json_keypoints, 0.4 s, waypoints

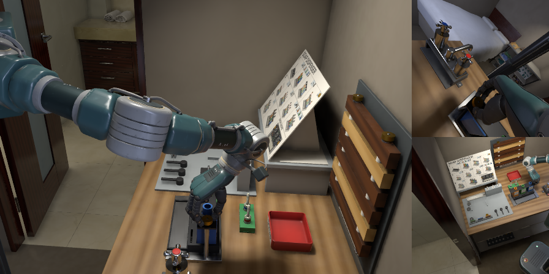R 455 -352 141, 0 0 -100, -99 11 0, 19, tips 15 30 124, 24 66 125, 6 63 125, -10 40 64, -21 39 58. Base. Camera 124 -987 750, 40 79 -47, 90 -44 2
{"arm": {"points": [454.6, -353.0, 260.6, 474.2, -354.7, 140.6, 434.9, -350.2, 140.6], "thumb": [14.6, 30.0, 124.1], "index": [23.6, 65.6, 125.2], "middle": [6.0, 63.4, 124.5], "ring": [-9.9, 40.0, 63.9], "little": [-21.1, 39.3, 57.6]}, "base": [0.0, 0.0, 0.000]}

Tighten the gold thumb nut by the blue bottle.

{"arm": {"points": [452.6, -353.9, 260.6, 459.8, -363.2, 140.7, 447.1, -343.9, 140.6], "thumb": [15.3, 41.4, 120.8], "index": [23.2, 59.2, 123.7], "middle": [5.6, 58.2, 122.8], "ring": [-9.9, 39.9, 61.9], "little": [-20.6, 39.3, 56.0]}, "base": [0.0, -0.1, -0.001]}
